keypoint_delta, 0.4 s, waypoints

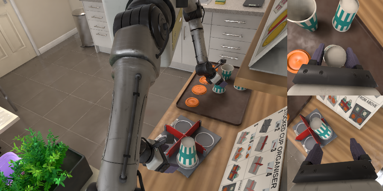R 12 686 431, 67 71 22, 31 0 -95, 79. L 380 829 1025, 68 72 15, 22 0 -97, 58. Base. Camera 896, -7 65 75, 99 11 0

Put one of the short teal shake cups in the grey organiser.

L481464466496499492508499485 B500500500
